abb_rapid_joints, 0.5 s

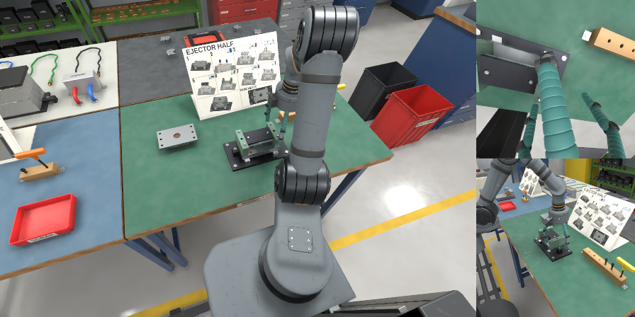R joints 26 -2 26 113 -11 47 -96, 517 -199 100, 2 0 -100, 86 -51 1, 123. Torso joints 775. Base. Camera 9 146 748, 54 -18 -82, -31 -95 0
MoveAbsJ [25.6,-2.5,25.7,112.7,-11.4,47.3,-95.7], vmax, fine, tool0;
g_MoveTo 123.3;
Set_torso [775.3];
Set_base [0.0,0.0,0.0];

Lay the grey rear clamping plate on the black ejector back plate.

MoveAbsJ [19.4,-4.7,22.9,109.1,-14.0,55.0,-89.2], vmax, fine, tool0;
